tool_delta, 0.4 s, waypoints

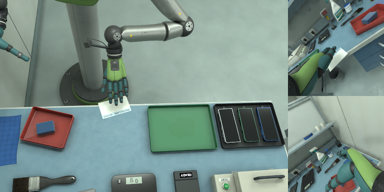R -343 715 410, 66 45 -61, -70 7 -71, 96, tips 15 -12 123, 21 106 124, 4 106 125, -13 107 122, -28 104 102. L -36 988 519, 1 100 -7, -12 7 99, 28, tips 56 -104 74, 27 -143 96, 4 -151 105, -17 -143 101, -40 -123 85. Camera 1878, 9 90 43, 99 -10 0

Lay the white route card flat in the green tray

R500500500 L499499501499500500541t504579545i498530525m502533518r505587501l511558511
